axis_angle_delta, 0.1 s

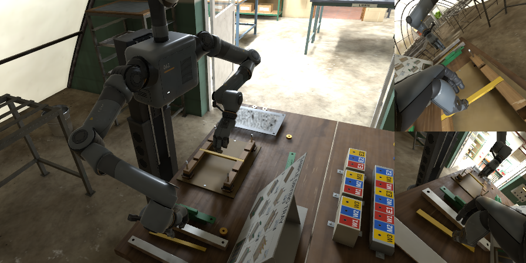R 440 -424 74, 0 1 -100, -29 96 1, 25, tips 17 26 123, 25 68 125, 6 67 124, -13 40 67. L 328 10 96, -1 0 -100, -19 98 1, 26, tips 17 -26 123, 25 -68 125, 6 -68 124, -13 -40 67. Base. Camera 920 -827 893, -54 62 -57, 78 62 -6

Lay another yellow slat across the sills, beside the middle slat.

right position: 0.0 -0.1 -0.4; rotation: -0.90 0.25 0.35 0.4; gripper: 2.5; index: 0.0 0.0 0.0; middle: 0.0 0.0 0.1; ring: 0.0 0.0 0.0
left position: 0.0 0.0 0.0; thumb: 0.0 0.0 0.0; index: 0.0 -0.1 0.0; middle: 0.0 0.0 0.0; ring: 0.0 0.0 0.0
base: 0.0 0.0 0.0
